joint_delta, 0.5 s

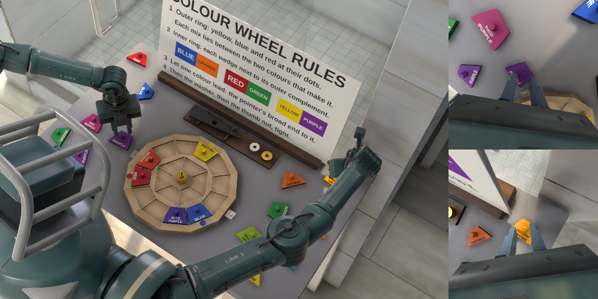R joints 88 32 -101 28 -61 65 130, 687 -363 53, 33 27 -90, 64 -77 1, 27. L joints 108 43 -120 104 -81 70 -74, 453 203 47, -1 -1 -100, 76 -65 0, 27. Torso joints 355. Base. Camera -205 -528 1401, 47 29 -83, 56 -83 4

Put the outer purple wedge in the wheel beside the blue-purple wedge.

L499500499498497499500500 B500500500
